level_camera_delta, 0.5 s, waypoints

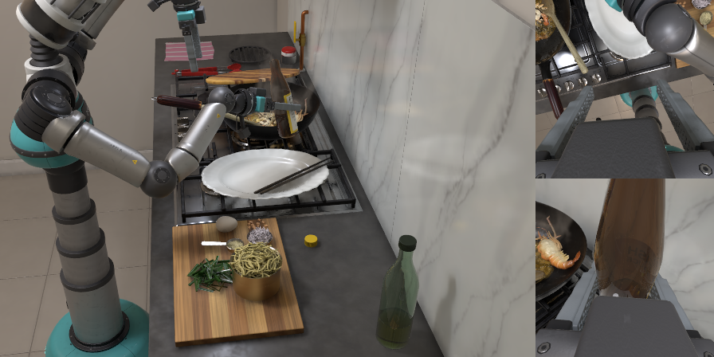R 58 783 1544, 77 34 54, 63 -25 -74, 54. L -184 626 1496, 11 99 -1, -3 0 -100, 80. Camera 1022, 0 55 83, 100 0 0

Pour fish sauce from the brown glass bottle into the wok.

R412527415512460522490 L500500499500500500500
